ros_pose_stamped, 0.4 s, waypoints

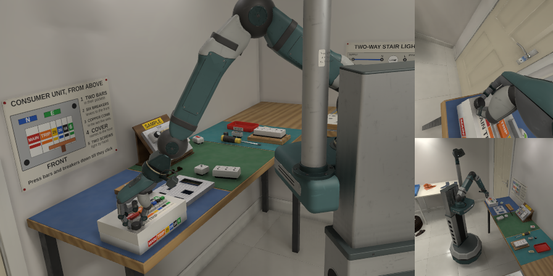R 111 579 81, 5 0 -100, 4 100 0, 6, tips 9 33 123, 16 63 125, 7 45 62. Base. Camera -791 500 586, 94 -13 -31, -15 -99 -6
pose: {position: {x: 0.1106, y: 0.5787, z: 0.0808}, orientation: {x: 0.022, y: 0.999, z: 0.002, w: 0.025}}
gripper: {position: 0.0060}
thumb: {thumb_x: 0.0092, thumb_y: 0.0326, thumb_z: 0.1230}
index: {index_x: 0.0162, index_y: 0.0626, index_z: 0.1246}
middle: {middle_x: 0.0068, middle_y: 0.0448, middle_z: 0.0622}
base: {forward: 0.0000, left: 0.0000, turn_left: 0.000}

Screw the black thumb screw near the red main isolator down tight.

pose: {position: {x: 0.1128, y: 0.5778, z: 0.0816}, orientation: {x: 0.208, y: 0.972, z: 0.028, w: -0.109}}
gripper: {position: 0.0000}
thumb: {thumb_x: 0.0255, thumb_y: 0.0776, thumb_z: 0.0951}
index: {index_x: 0.0257, index_y: 0.0169, index_z: 0.0956}
middle: {middle_x: 0.0068, middle_y: 0.0448, middle_z: 0.0621}
